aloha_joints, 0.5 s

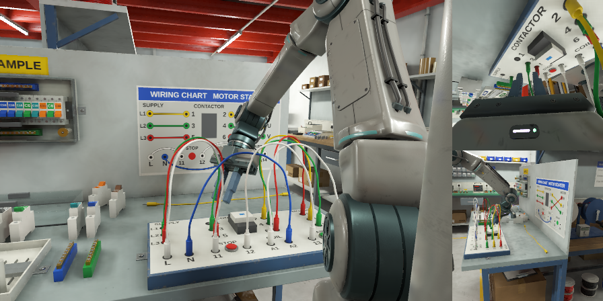R joints 40 24 34 112 16 71 -134, 437 18 93, -29 51 -81, -87 -50 0, 21. Torso joints 472. Base. Camera -118 289 292, 88 -45 -14, -45 -89 2
[0.691, 0.419, 0.588, 1.955, 0.285, 1.230, -2.345, 0.19, 0.472, 0.000, 0.000, 0.000]

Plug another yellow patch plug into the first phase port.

[0.637, 0.304, 0.532, 1.895, 0.286, 1.157, -2.048, 0.19, 0.472, 0.000, 0.000, 0.000]
